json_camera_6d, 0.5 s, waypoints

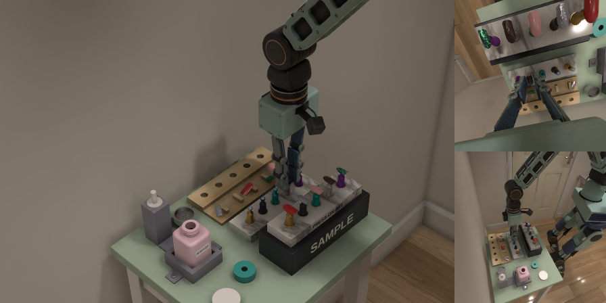R 112 44 1406, 4 78 63, -70 47 -54, 20. Base. Camera 990, -4 -78 -63
{"arm": {"position": [0.112, 0.044, 1.406], "rotation": [0.708, 0.420, -0.568, -0.705, 0.466, -0.535], "gripper": 0.020}, "base": [0.000, 0.000, 0.000]}

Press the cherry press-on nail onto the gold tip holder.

{"arm": {"position": [0.112, 0.029, 1.393], "rotation": [0.711, 0.417, -0.566, -0.703, 0.467, -0.537], "gripper": 0.020}, "base": [0.000, 0.000, 0.000]}
